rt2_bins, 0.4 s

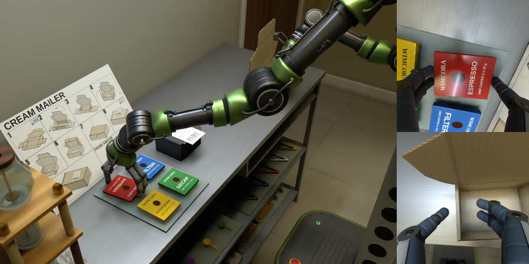R 459 -117 129, 50 5 -87, 12 -99 0, 48, tips 0 -33 146, 12 32 146, -12 32 146. L 575 631 30, -2 7 -100, 98 17 -1, 98, tips 0 58 146, 12 -57 147, -12 -57 147. Base. Camera -119 1242 891, 46 -66 -59, -82 -57 0

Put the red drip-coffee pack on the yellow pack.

0 128 128 128 128 128 128 157 128 128 128 128 128 128 128 128 128 118 128 145 128 128 124 91 128 125 128 128 131 128 128 131 128 128 128 128
